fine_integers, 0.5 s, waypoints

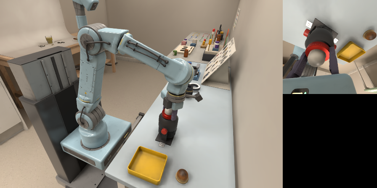R 476 37 130, 0 0 -100, 73 -69 0, 58. Camera 567 -452 538, -36 77 -53, 90 43 0
47594,3695,12994,-28828,-12430,57,5752

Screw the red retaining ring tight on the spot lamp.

46469,2913,12976,-30966,-5306,65,4840
